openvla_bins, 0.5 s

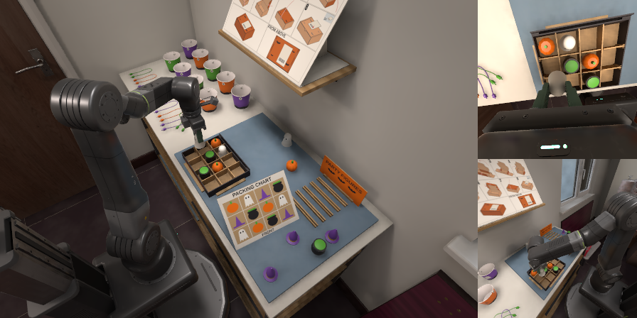R -160 -89 1034, 5 63 78, 48 67 -57, 31. Base. Camera 883, -4 -63 -78

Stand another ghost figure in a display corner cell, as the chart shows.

106 139 135 132 174 183 61 128 128 128
